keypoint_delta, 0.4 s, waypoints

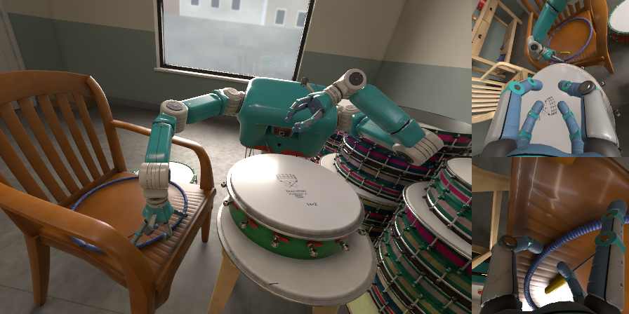R -174 534 467, 0 100 2, -75 -1 66, 33, tips 0 -23 111, 95 0 110, 0 23 111, -95 0 110. L 199 185 624, -77 57 -29, -34 2 94, 37, tips 0 25 123, 25 0 123, 0 -25 123, -26 0 123. Camera 959, 5 46 88, 99 -11 0

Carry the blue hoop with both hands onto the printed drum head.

R501522502497499502503500496t500500500i500500500m500500500r499500499 L500500499498501506501501497t500500501i500500500m500500500r500500500
